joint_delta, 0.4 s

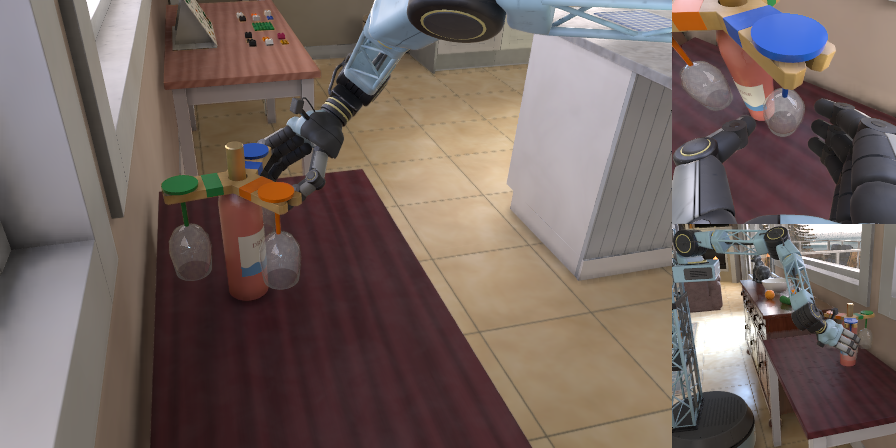R joints 26 88 -53 69 -64 -90 135, 723 -528 154, 68 42 -61, 52 -85 0, 77, tips 0 -51 176, 30 48 178, 0 49 178, -30 48 178. Torso joints 700. Camera 741 450 695, -12 -83 -54, -99 14 0

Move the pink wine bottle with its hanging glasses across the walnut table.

R457458388505403498556499t500500500i500500500m500500500r500500500 T505
